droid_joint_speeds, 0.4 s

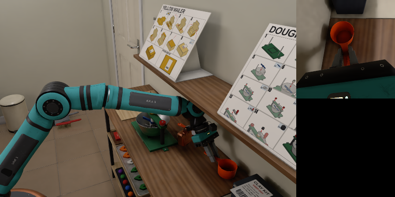R joints 6 34 71 -36 60 -106, 1023 -224 45, 24 -54 -80, -91 -41 0, 19. Base. Camera 557 -900 722, 23 86 -45, 96 -27 -2

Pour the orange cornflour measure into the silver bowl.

[0.00, 0.00, 0.00, 0.00, 0.00, 0.00, 1.00, 0.000, 0.000, 0.000]
